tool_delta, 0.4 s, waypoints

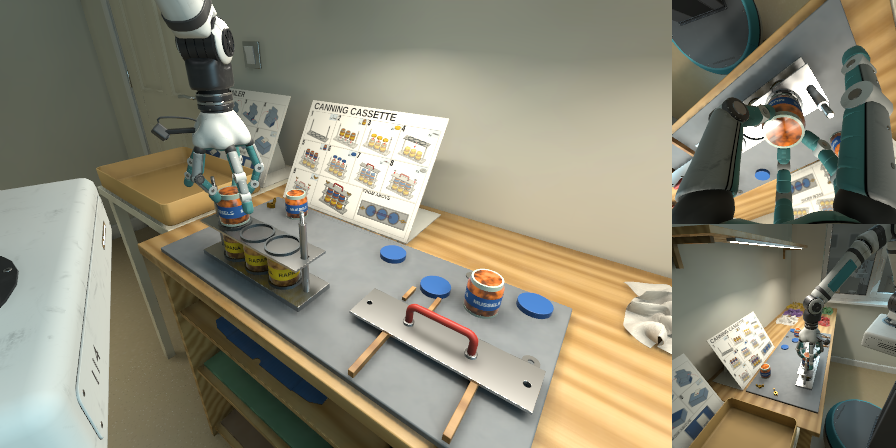R -206 260 610, 0 100 0, 63 0 77, 45, tips 0 -31 147, 96 -31 142, 17 25 147, -18 25 147, -93 -30 143. Base. Camera 1252, 0 48 88, 100 1 0

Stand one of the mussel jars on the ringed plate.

R501500509500500500486t500501499i500500500m499498499r501498499l500500500 B500500500
